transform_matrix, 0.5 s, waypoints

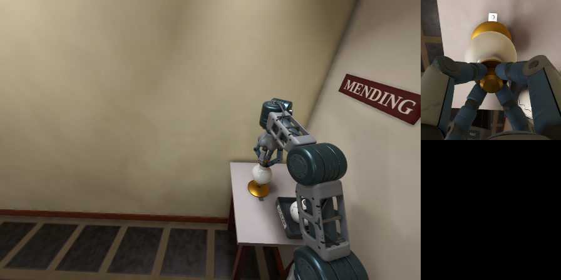R 590 -59 205, 0 0 -100, -64 -77 0, 23, tips 0 -20 157, 21 0 157, 0 21 157, -20 0 157. Base. Camera 29 168 694, 83 5 -56, 6 -100 0
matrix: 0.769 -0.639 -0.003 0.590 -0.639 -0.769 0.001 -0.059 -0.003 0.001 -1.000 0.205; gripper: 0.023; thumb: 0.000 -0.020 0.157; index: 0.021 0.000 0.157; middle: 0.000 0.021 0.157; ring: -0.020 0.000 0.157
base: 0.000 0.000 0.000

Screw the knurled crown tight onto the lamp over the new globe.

matrix: 0.751 -0.660 -0.002 0.590 -0.660 -0.751 0.019 -0.060 -0.014 -0.013 -1.000 0.233; gripper: 0.050; thumb: 0.000 -0.041 0.157; index: 0.039 0.000 0.157; middle: 0.000 0.041 0.157; ring: -0.040 0.000 0.157
